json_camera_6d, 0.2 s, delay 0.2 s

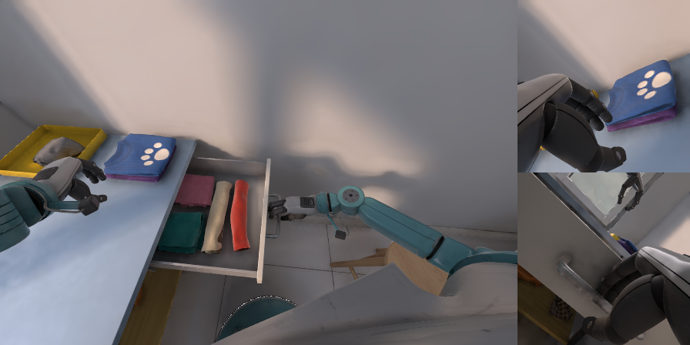R 63 142 611, -53 46 72, -85 -36 -39, 29, tips 15 25 124, 21 69 125, 4 69 125. L -362 34 426, -6 35 93, 41 86 -30, 34, tips 15 -22 124, 21 -72 125, 4 -71 125. Base. Head -20 54. Camera 1205, 0 -58 -81
{"right": {"position": [0.063, 0.142, 0.611], "rotation": [-0.083, 0.811, -0.579, -0.846, -0.365, -0.390], "gripper": 0.029, "thumb": [0.015, 0.025, 0.124], "index": [0.021, 0.069, 0.125], "middle": [0.004, 0.069, 0.125]}, "left": {"position": [-0.362, 0.034, 0.426], "rotation": [0.909, -0.366, 0.198, 0.412, 0.860, -0.300], "gripper": 0.034, "thumb": [0.015, -0.022, 0.124], "index": [0.021, -0.072, 0.125], "middle": [0.004, -0.071, 0.125]}, "base": [0.000, 0.000, 0.000], "head": [-0.351, 0.951]}

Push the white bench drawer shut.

{"right": {"position": [0.063, 0.142, 0.611], "rotation": [-0.083, 0.810, -0.581, -0.846, -0.365, -0.388], "gripper": 0.020, "thumb": [0.015, 0.029, 0.124], "index": [0.021, 0.064, 0.125], "middle": [0.004, 0.063, 0.125]}, "left": {"position": [-0.362, 0.034, 0.427], "rotation": [0.909, -0.366, 0.198, 0.412, 0.860, -0.300], "gripper": 0.034, "thumb": [0.015, -0.021, 0.124], "index": [0.021, -0.072, 0.125], "middle": [0.004, -0.071, 0.125]}, "base": [0.000, 0.000, 0.000], "head": [-0.350, 0.951]}
